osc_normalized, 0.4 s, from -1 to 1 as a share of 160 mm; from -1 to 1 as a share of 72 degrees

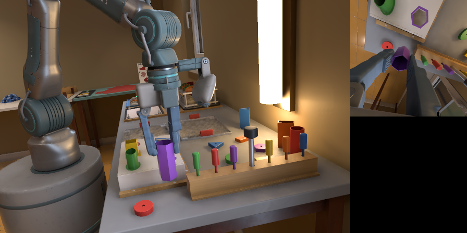R 335 -392 128, 1 0 -100, 100 -8 1, 35. Base. Camera 197 -886 336, 28 92 -26, 94 -32 -11

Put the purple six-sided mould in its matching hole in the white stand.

[0.013, 0.448, 0.115, 0.004, -0.002, 0.196, 0.34, 0.000, 0.000, 0.000]
